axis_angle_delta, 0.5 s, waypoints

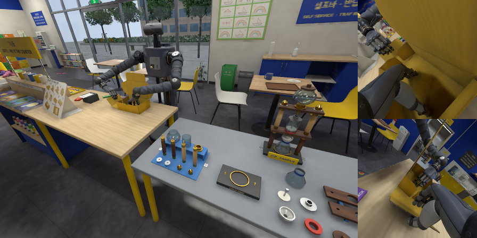R 471 -253 852, -1 27 -96, -6 96 27, 32, tips 16 10 125, 21 55 126, 4 58 125, -12 59 122, -28 67 110. L 466 -4 795, -7 -2 -100, 24 97 -4, 95, tips 15 11 123, 20 -96 127, 4 -102 124, -13 -102 121, -28 -100 104. Base. Camera 1359 948 1394, -75 -42 -51, -47 88 -4

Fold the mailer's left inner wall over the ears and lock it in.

right position: 0.1 0.4 -0.1; rotation: -0.95 0.09 0.31 1.2; gripper: 0.9; thumb: 0.0 1.8 -0.2; index: -0.1 -1.2 -0.3; middle: 0.0 -0.6 -0.2; ring: 0.0 -1.2 0.0; little: 0.0 -1.8 0.0
left position: 0.0 0.2 -1.1; rotation: -0.34 0.94 -0.07 0.8; gripper: 8.0; thumb: -0.1 -1.1 0.3; index: 0.0 -0.2 -0.1; middle: 0.0 0.2 0.1; ring: 0.0 0.0 0.0; little: 0.0 -0.1 0.0
base: 0.0 0.0 0.0
